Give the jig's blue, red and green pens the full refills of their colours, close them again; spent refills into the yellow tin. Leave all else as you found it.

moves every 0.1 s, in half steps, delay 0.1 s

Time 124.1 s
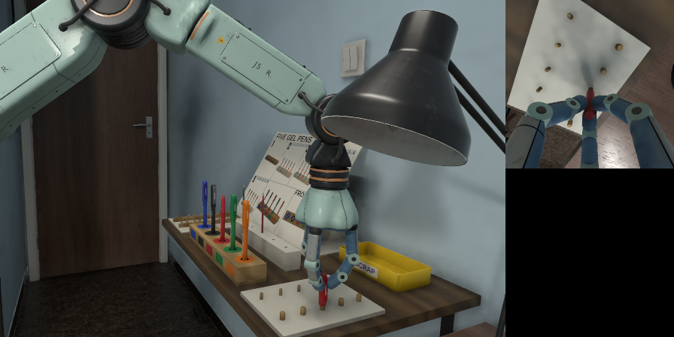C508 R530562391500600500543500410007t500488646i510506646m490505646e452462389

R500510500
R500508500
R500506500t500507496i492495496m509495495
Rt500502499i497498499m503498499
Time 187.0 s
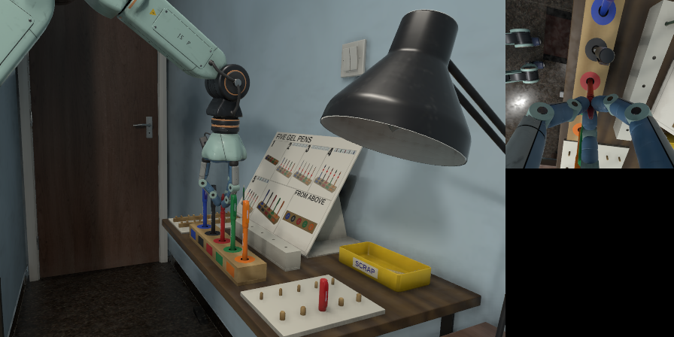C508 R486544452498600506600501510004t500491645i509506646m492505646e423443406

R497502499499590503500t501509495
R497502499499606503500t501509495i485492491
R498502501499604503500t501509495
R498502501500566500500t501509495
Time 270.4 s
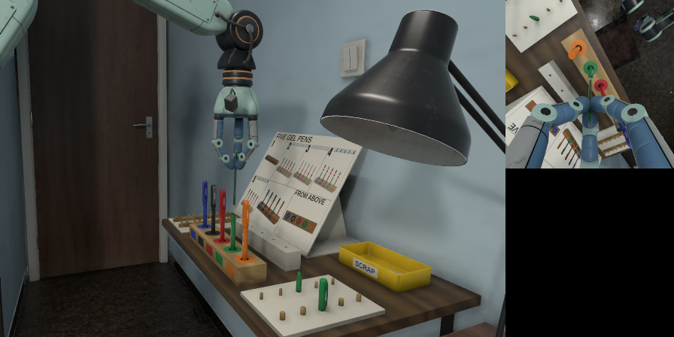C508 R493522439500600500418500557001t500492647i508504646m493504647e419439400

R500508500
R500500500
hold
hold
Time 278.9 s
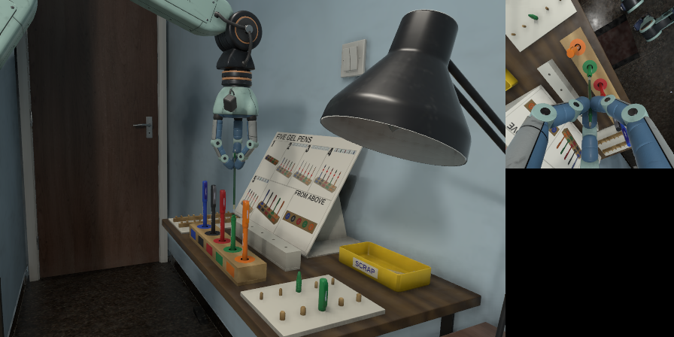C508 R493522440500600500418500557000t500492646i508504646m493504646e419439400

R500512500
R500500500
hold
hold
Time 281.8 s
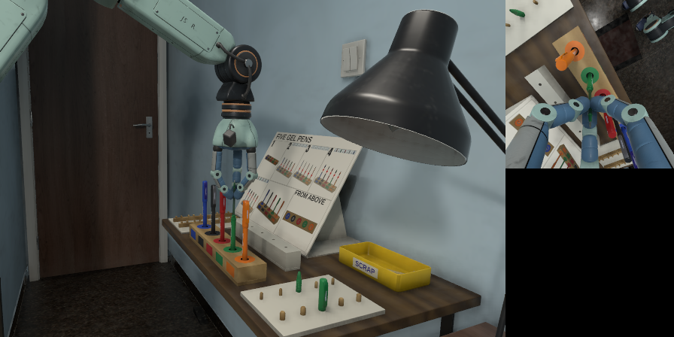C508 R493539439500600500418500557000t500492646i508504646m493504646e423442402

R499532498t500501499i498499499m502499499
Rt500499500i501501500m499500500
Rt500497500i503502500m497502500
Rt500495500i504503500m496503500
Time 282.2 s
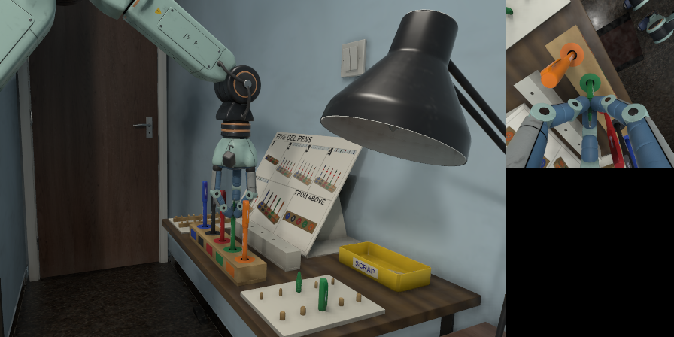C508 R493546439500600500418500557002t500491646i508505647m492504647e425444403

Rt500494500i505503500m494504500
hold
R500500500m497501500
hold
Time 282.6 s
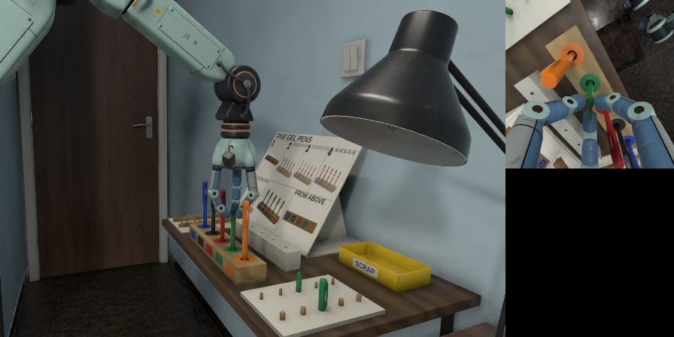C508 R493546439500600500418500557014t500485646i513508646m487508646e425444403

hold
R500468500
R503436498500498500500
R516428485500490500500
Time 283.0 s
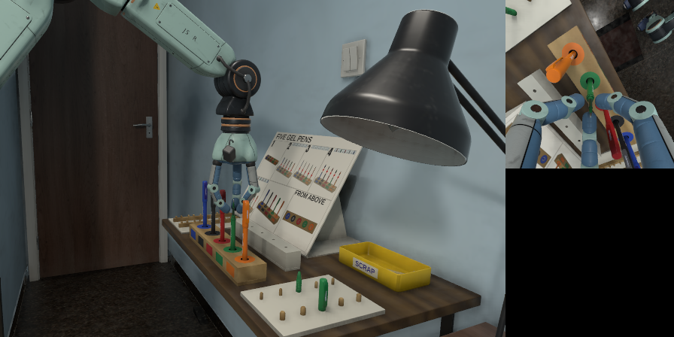C508 R493541439500600500417500556016t500484646i514508647m486508646e424443403

R534442467500482500500
R556466443501476502500
R575490424501474502500
R584502416500474500500
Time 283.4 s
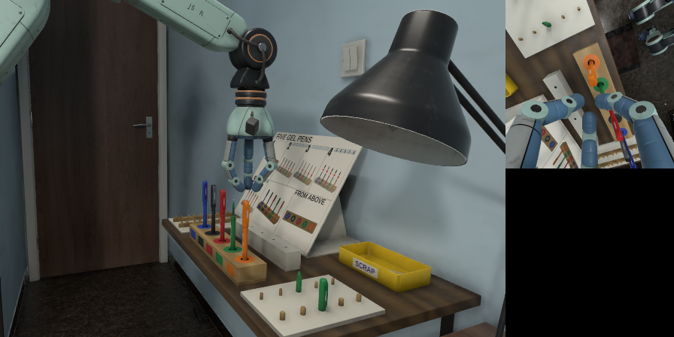C508 R502531429500600501410499544016t500484646i514508647m486508646e424442400

R585512413499474498500
R575538424499470498500
R564566436499468498500
R540592458499468498500
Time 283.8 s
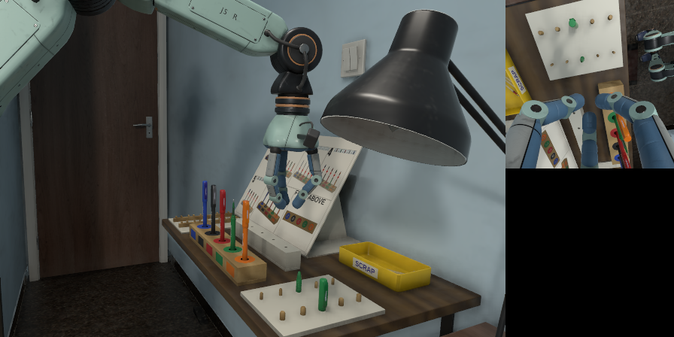C508 R519536411499600500403499523016t500484646i514508647m486508646e437449396

R517606482501472497500
R504588495501480497500
R500560500499488498500
R498532501499494498500
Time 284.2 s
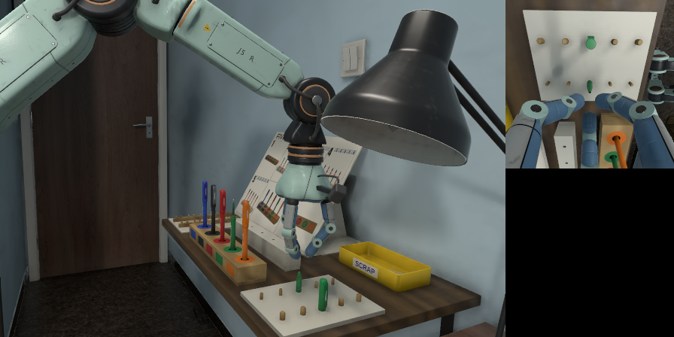C508 R523556407500600500400500505016t500484646i514508647m486508646e446456395

hold
hold
R500500500500500500500
R500504500
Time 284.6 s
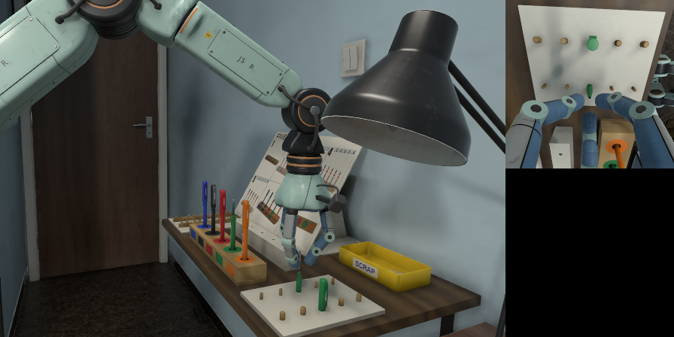C508 R523558407500600500400500503016t500484646i514508647m486508646e447458396

R500520500
R499538498
R501544497
R500538500
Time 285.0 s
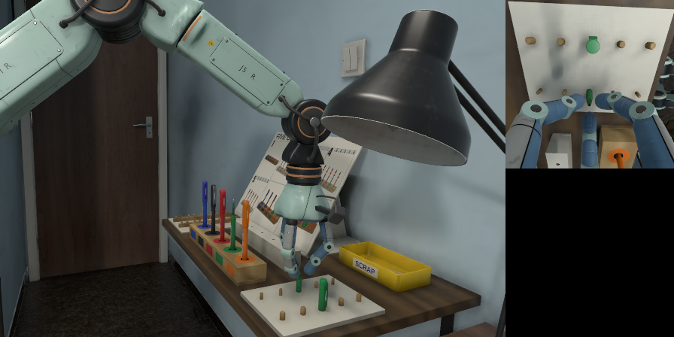C508 R523565407500600500400500503016t500484646i514508647m486508646e449460396

R500522500
R500506500
hold
Rt500505500i496497500m504498500
hold
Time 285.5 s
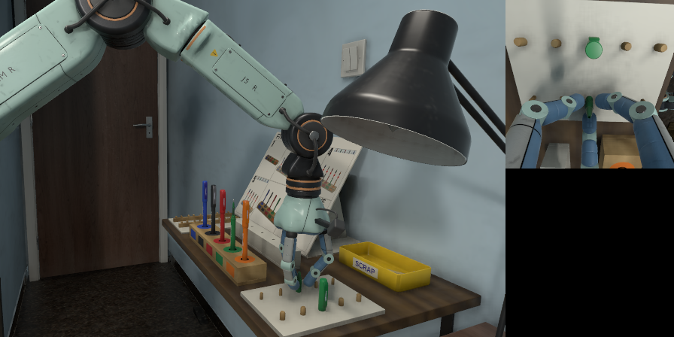C508 R523568407500600500400500503016t500484646i514508647m486508646e450461396

Rt500505500i496497500m504498500
Rt500505500i495497500m505498500
Rt500499500i495498500m505498500
Rt500502499i496498498m503498498
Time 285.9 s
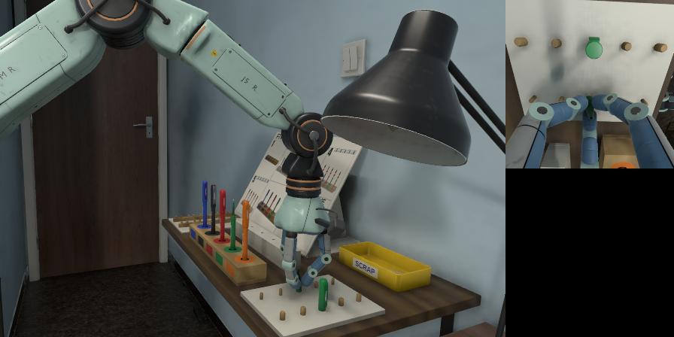C508 R523568407500600500400500503007t500489647i510505647m490506647e450461396

Rt500507496i491495494m509495494
Rt500512493i486493490m514492490
Rt500512493i486492490m515492490
R500502500t500511494
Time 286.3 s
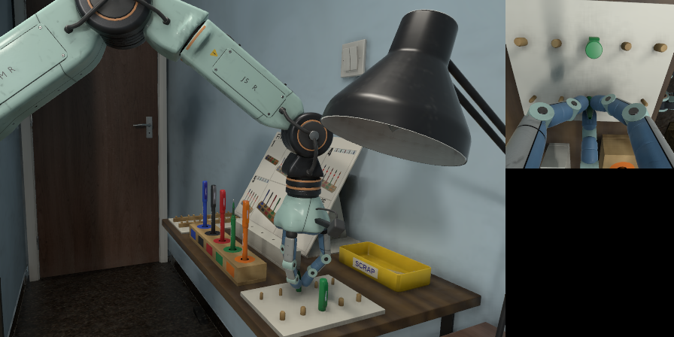C508 R523568407500600500400500503004t500490646i509504646m491505646e450461396

R500504500i487493492
Ri487494492
hold
hold
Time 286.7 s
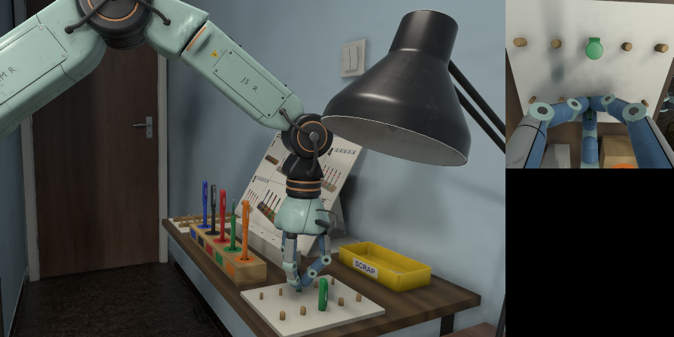C508 R523568407500600500400500503003t500490646i508504646m491505646e450461396

R500472500500498500500
R500438500500496500500
R500408500
R501392502
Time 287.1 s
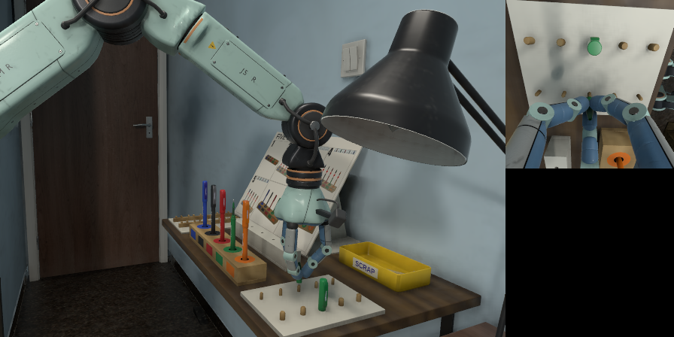C508 R523562407500600500400500502003t500491646i508504646m491505646e448459396

R494390509501498502500
R482392521500496500500t500510495i486495492m514490491
R460414542500490500500
R438442563499484503500
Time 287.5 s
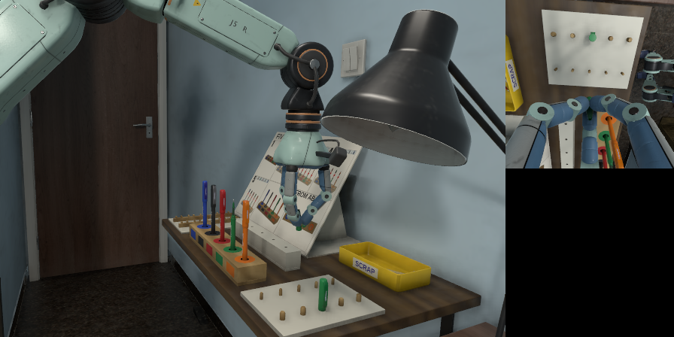C508 R520536410501600500400501499003t500490646i508504646m490505646e436449395

R426472577499480503500
R422494582500478500500
R421502581500478500500
R425504576501478502500
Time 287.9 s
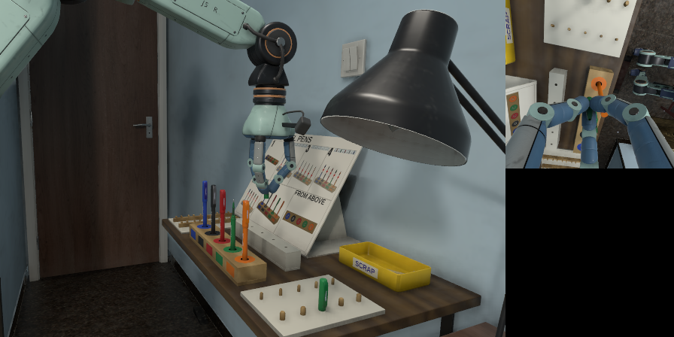C508 R506530425501600500401501486004t500490646i508504646m490505646e427443398

R442504558501484502500
R461502539501492502500
R481500519501496502500
R494500506
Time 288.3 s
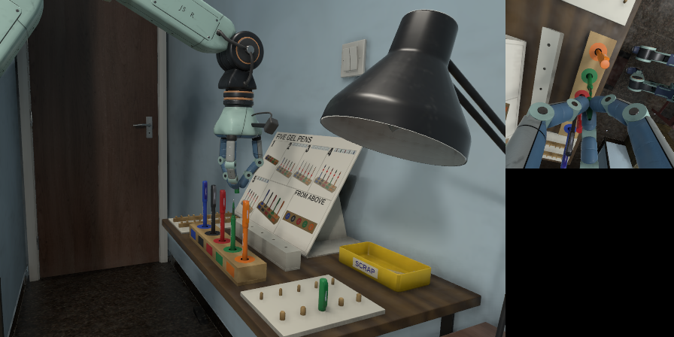C508 R493531439500600500404500474004t500490646i508504646m490505646e420440401

hold
hold
hold
R502506499501500502500
R502510499504500502500
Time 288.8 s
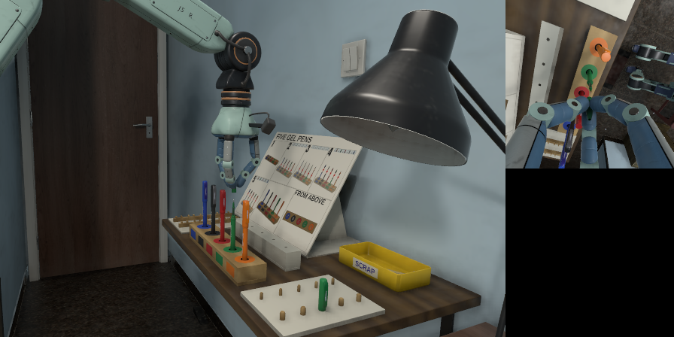C508 R492531439500600500404500473004t500490646i508504646m490505646e420440401

R501510497504500502500
R501510497504500502500
R502512496504500502500i488494493m515491490
R502512496504500502500
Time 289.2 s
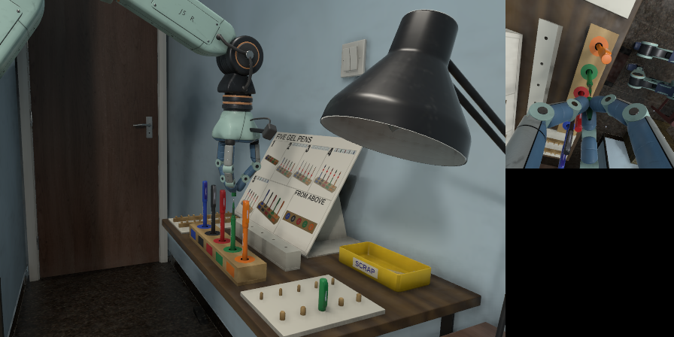C508 R493533439498600503404499473004t500490646i508504646m490505646e422441401

R501512497
R499510498502500503500
R499510498
R500512500
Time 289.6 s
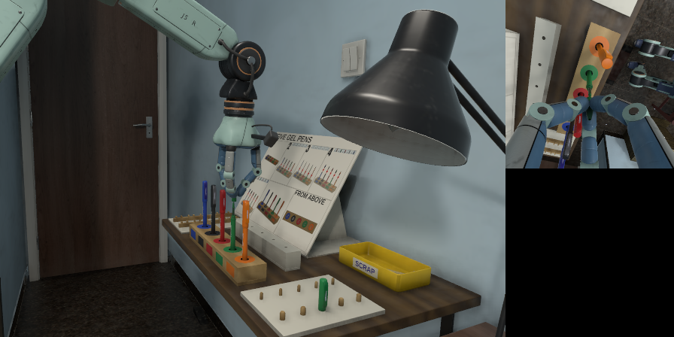C508 R493536438496600505404497473004t500490646i508504646m490505646e423442401

R500512500
R500510500
R500510500
R500510500
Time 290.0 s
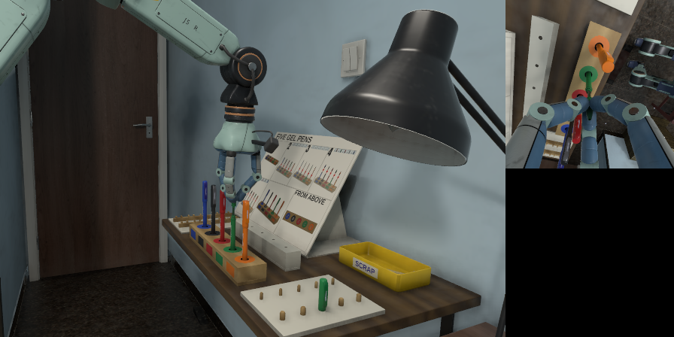C508 R493539438496600505404497473004t500490646i508504646m490505646e424442401

R500508500
R500506500
R501506502
R501506502
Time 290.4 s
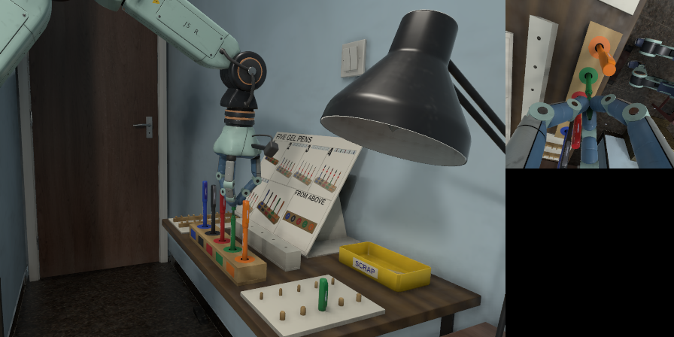C508 R493540438496600505404497473004t500490646i508504646m490505646e424442401

R498510501
R500500500
hold
hold
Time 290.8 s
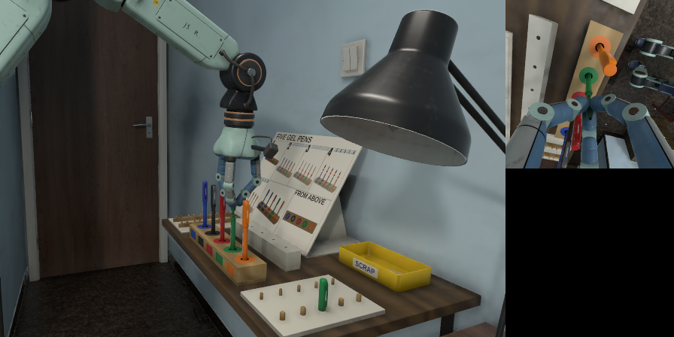C508 R493540438496600505404497473003t500490646i508504646m490505646e424443401

hold
hold
hold
R500480500
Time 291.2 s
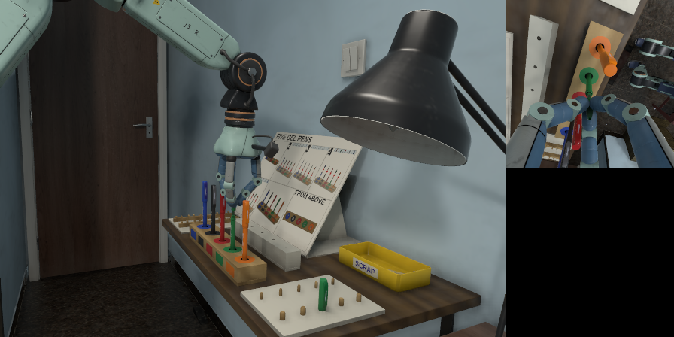C508 R493540438496600505404497473003t500490646i508504646m490505646e424443401

R499462498
R499458498t499510495i487496493m515490490
R500466500
R503480501
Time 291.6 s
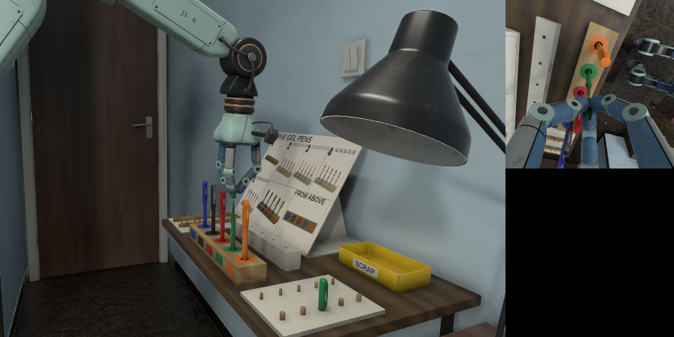C508 R493533438496600505404498473004t500490646i508504646m490505646e422441400

R500494500
hold
hold
hold
R500506500499500498500
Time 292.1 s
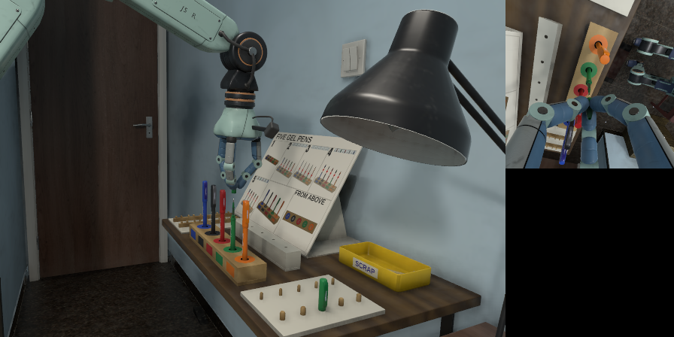C508 R493531438496600505404497473004t500490646i508504646m490504646e422441400

R500510500498500497500
R498510501498500497500t499511494i488495493
R499510503498500497500
R499510503498500497500t499511494m515491490
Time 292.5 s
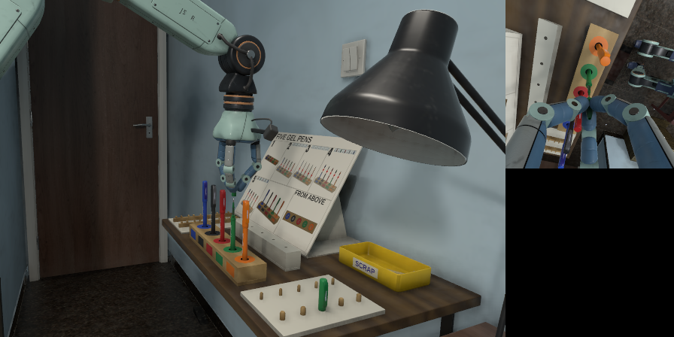C508 R493533438498600504404499473004t500490646i508504646m490504646e421441400

R498512501496500498500t499511495
R498512501496500498500t499510495
R498512501498500497500t499510495
R500510500498500497500t499510494
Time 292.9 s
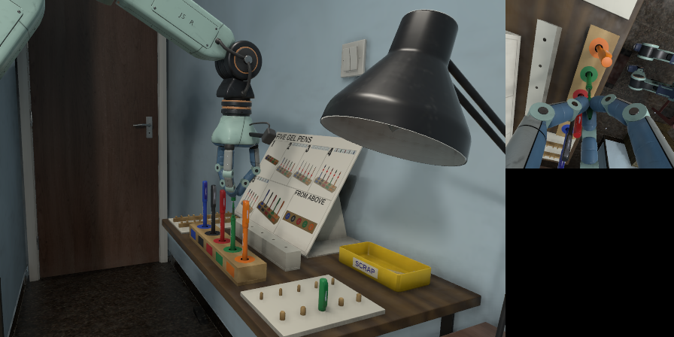C508 R493536438500600502404500473003t500490646i508504646m490505646e422441401

R500510500t499510494
R500512500t499510495
R500512500t499510495i488495494
R500512500t499510495
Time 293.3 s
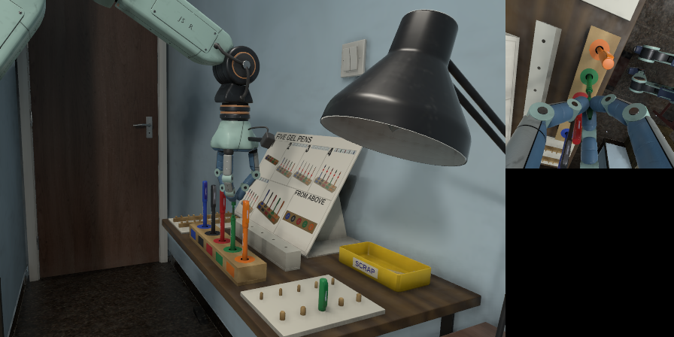C508 R493538438501600501404501473003t500491646i508504646m490505646e422441401

R498510501t499510495
R500508500t499510494i488495493
R500506500t499510494
R500506500t499510495
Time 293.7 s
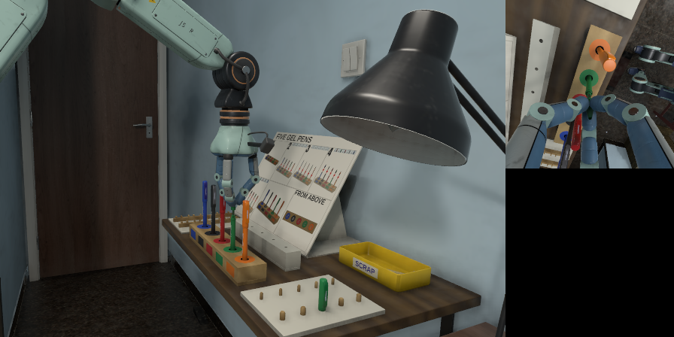C508 R493541438501600501404501473004t500491646i508504646m490505646e423442402

R500506500t499510495
R500508500t499510495
R501508502t499510495
R501508502t499510495
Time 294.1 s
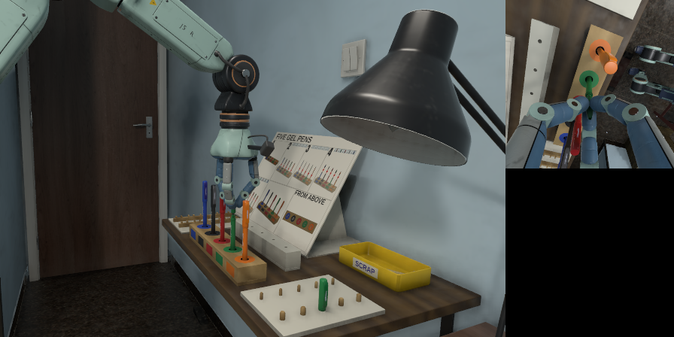C508 R493542438501600501404501473004t500490646i508504646m490505646e423442402

R500506500t499510494
R499506498t499510494
R500506500t499510495
R500500500t499510495
